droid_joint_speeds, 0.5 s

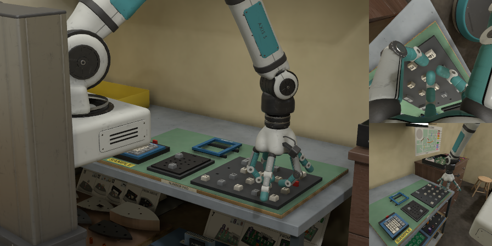R joints 24 39 114 0 26 -120, 492 -189 62, 0 0 -100, -11 99 0, 20, tips 0 -18 133, 113 -37 129, 10 15 133, -10 15 133, -113 -36 129. Torso joints 743. Base. Camera -658 -990 640, 69 66 -29, 69 -72 0

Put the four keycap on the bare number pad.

[0.00, 0.07, -0.02, 0.00, -0.05, 0.00, 0.87, 0.000, 0.000, 0.000, 0.000, 0.000, 0.000, 0.000, 0.000, 0.000, 0.000, 0.000, 0.000, 0.000, 0.000, 0.000, 0.000, 0.000, 0.000, 0.000]
